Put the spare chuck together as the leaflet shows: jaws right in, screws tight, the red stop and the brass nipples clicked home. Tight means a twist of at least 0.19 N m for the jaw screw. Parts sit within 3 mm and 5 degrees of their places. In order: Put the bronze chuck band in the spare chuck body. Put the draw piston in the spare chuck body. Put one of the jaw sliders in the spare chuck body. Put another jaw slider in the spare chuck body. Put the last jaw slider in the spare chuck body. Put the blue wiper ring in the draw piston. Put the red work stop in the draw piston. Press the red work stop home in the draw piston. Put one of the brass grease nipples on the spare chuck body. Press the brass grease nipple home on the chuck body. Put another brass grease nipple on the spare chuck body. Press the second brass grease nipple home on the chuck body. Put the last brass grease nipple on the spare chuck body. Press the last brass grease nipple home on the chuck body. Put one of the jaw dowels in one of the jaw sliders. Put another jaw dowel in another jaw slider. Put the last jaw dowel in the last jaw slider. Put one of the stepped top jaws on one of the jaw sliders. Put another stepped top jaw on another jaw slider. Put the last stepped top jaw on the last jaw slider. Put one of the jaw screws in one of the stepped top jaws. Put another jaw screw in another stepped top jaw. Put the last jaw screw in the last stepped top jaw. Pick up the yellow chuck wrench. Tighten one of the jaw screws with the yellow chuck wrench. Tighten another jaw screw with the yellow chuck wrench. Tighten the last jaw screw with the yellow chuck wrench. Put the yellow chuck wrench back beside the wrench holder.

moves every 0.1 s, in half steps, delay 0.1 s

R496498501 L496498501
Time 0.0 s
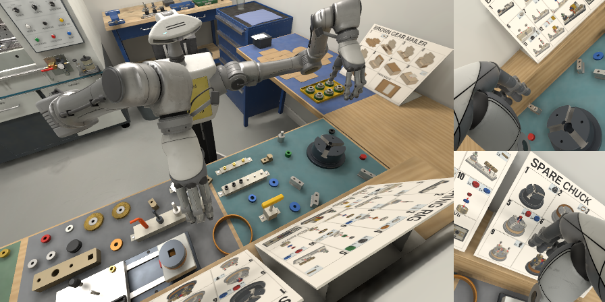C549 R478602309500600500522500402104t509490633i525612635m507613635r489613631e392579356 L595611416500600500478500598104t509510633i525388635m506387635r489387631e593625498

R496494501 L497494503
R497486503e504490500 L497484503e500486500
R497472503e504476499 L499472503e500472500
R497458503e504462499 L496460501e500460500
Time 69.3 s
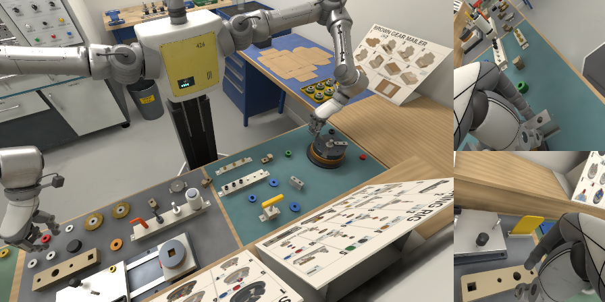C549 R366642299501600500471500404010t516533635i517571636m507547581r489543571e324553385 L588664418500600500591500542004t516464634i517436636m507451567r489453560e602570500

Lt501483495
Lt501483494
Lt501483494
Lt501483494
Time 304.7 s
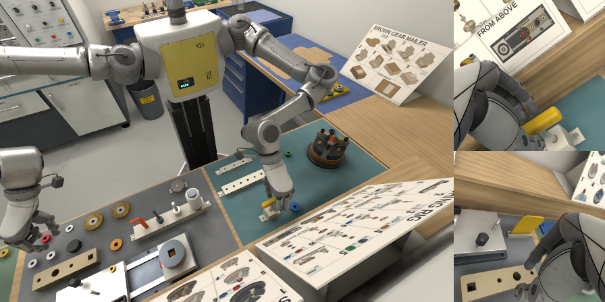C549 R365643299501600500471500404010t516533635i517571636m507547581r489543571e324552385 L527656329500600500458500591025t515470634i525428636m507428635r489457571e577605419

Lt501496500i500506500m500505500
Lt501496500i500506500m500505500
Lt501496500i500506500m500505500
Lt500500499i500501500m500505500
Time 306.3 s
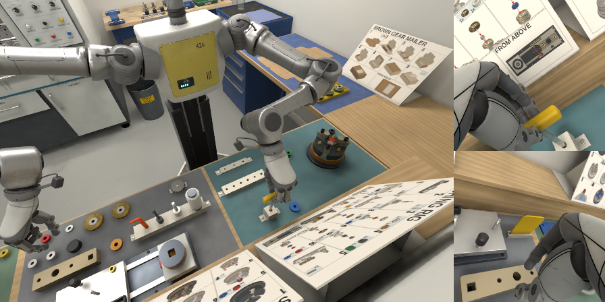C549 R365643299501600500471500404010t516533635i517571636m507547581r489543571e324552385 L527645329500600500458500591009t517462634i525437635m507437635r489455562e578599419

L565452552500506500500t507452470r500498499e551464555
L580458564502506499500t507452470
L587464570502506499500t507452470
L587472570501506502500t507452470
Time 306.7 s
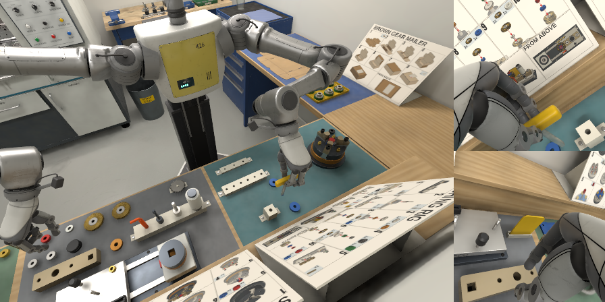C549 R366643299501600500471500404010t516533635i517571636m507547581r489543571e324553385 L539635338501600500461500592009t517462634i525437635m507437635r489453560e588592430

L589476571501506502500t507452470
L589478571502506499500t506452470e544468599
L589482571502506499500t506452470e537468603
Re502502493 L589484571500506500500t506452470e531468604
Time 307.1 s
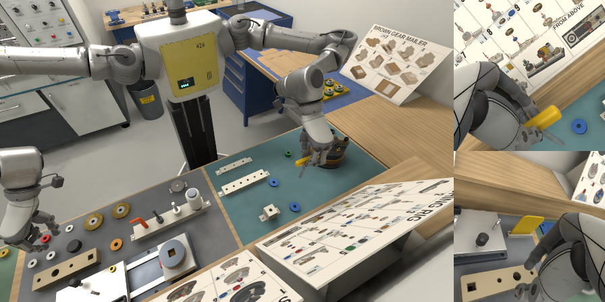C549 R366643299501600500471500404010t516533635i517571636m507547581r489543571e324553385 L556630352501600500466500594009t517462634i525437635m507437635r489453560e599587450

L589484571500506500500t506452470
L587488572503506501500t506452470
L587484572501506502500t506452470
L589490571500504500500t506452470
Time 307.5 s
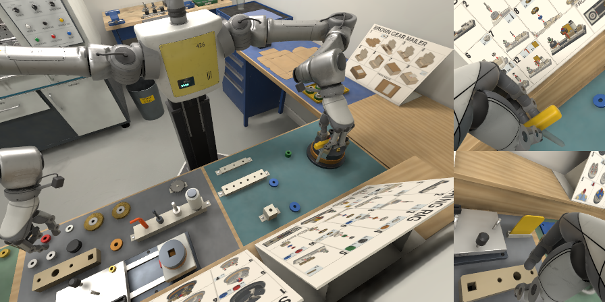C549 R366643299501600500471500404010t516533635i517571636m507547581r489543571e324553385 L574627366501600500470500595009t517462634i525437635m507437635r489453560e604580472

L589492571500504500500t506452470
L589492571500506500500t506452470
L589492571500506500500t506452470
L586496568500504500500t506452471
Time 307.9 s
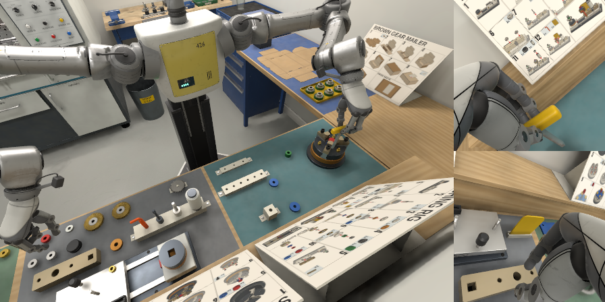C549 R366643299501600500471500404010t516533635i517571636m507547581r489543571e324553385 L593626380501600500474500596009t517462634i525437635m507437635r489453560e604573493

L580498564502504499500t506452471
L563500553502504499500t506452471
L541504536t506452471
L522504519t506452471
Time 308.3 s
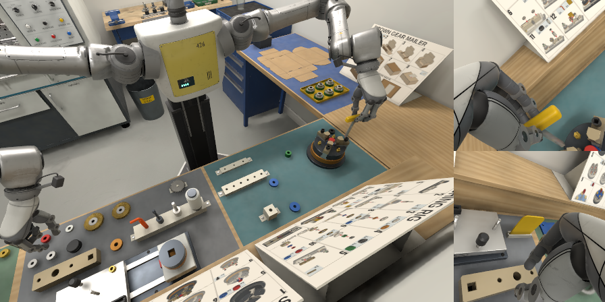C549 R366642299501600500471500404010t516533635i517571636m507547581r489543571e324553385 L609626393501600501477499597009t517462634i525437635m507437635r489453560e600566506

L508502510t506452471
L501498504500500500500t506452471
L499498503t506452471
Lt505452471
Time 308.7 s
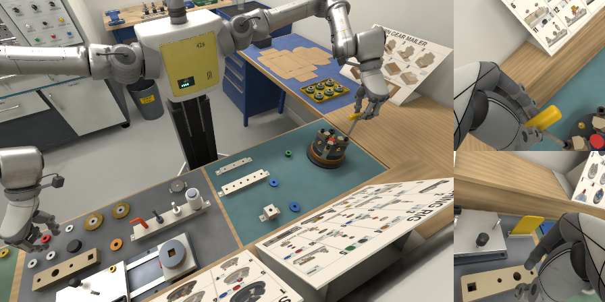C549 R366642299501600500471500404010t516533635i517571636m507547581r489543571e324553385 L612627395501600501477499597009t517462634i525437635m507437635r489453560e600565508

L499500503498502501500t505452471
L499504503497502499500t505452471i495527487
L499508503496502500500t505452471
L497510503496504500500t505452471
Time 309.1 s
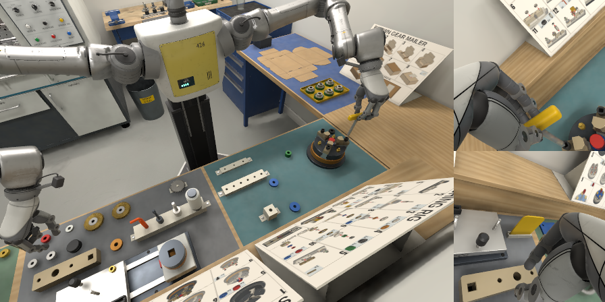C549 R366642299501600500471500404010t516533635i517571636m507547581r489543571e324553385 L612627395501600500478500598009t517462634i526437635m507437635r489453560e600565508

Lt505452471
L499502503497502499500t505452471
Lt505452471
Lt505452471
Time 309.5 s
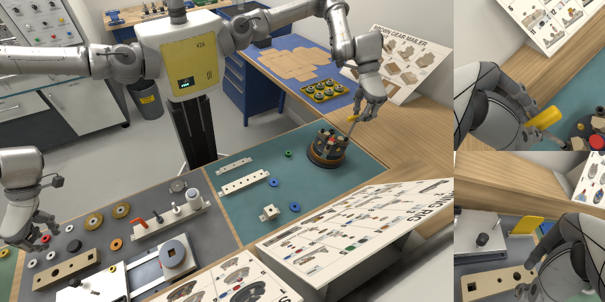C549 R366642299501600500471500404010t516533635i517571636m507547581r489543571e324553385 L612629395501600498480503598009t517462634i526437635m507436635r489453560e599565509

Lt505452471
Lt505452471
L499498503t505452471
L496498501t505452471
Lt505452471
Lt505452471
Lt505452471
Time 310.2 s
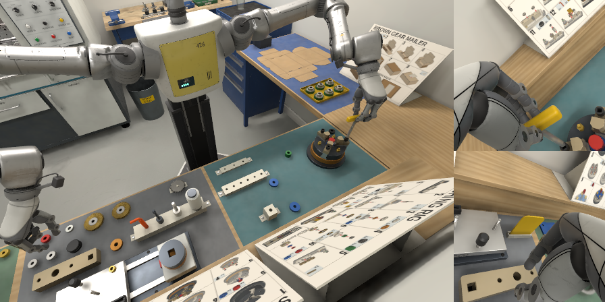C549 R366642299501600500471500404010t516533635i517571636m507547581r489543571e324553385 L611629395501600497480503598009t517462634i526437635m507437635r489453560e599566509

Lt505452471
Lt505452471
L501498504500498500500t505452471
Lt505452471
L501498504500498500500t505452471
L501498504500498500500t505452471
Lt505452471
